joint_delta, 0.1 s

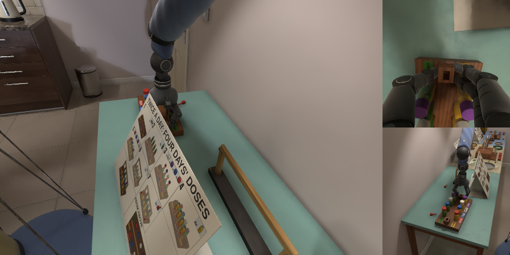R joints 98 30 -124 113 -60 -5 11, 652 -138 59, 0 0 -100, -93 37 0, 28, tips 0 -26 177, 15 24 178, -15 24 178. Torso joints 761. Camera 337 -680 543, 51 59 -62, 79 -62 6

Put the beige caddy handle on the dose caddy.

R497496505512496494530485t500522491i500483494m500486495
